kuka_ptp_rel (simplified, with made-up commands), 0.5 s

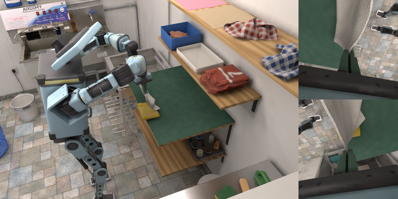R joints 127 12 -121 89 -69 80 -22, 469 -93 1094, 5 -24 -97, 100 -1 5, 3. L joints 107 37 -94 99 94 -89 -30, 473 173 1090, 5 0 -100, -100 2 -5, 3. Torso joints 512. Base. Camera 152 -1346 2092, 20 74 -64, 95 -30 -5

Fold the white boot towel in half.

R: PTP_REL {A1 -1.23, A2 1.13, A3 -0.34, A4 4.27, A5 -0.65, A6 -2.31, A7 2.87}
R: GRIP(3.2)
L: PTP_REL {A1 -2.18, A2 1.82, A3 -0.71, A4 4.67, A5 -0.86, A6 1.21, A7 2.86}
L: GRIP(0.0)
